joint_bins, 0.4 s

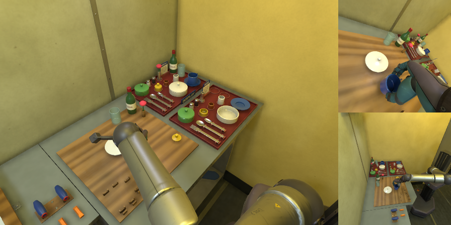R joints -55 64 -82 98 44 47 36, 573 -53 67, 0 0 -100, 43 -90 0, 49, tips 15 12 124, 24 76 125, 6 75 125, -10 40 61, -21 40 55. Torso joints 588. Base. Camera 256 357 707, 29 -69 -67, -92 -40 1

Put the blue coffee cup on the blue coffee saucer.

146 95 126 158 125 100 84 91 128 128 128 128 128 128 128 128 128 128 128 125 127 129 126 128 128 128 128
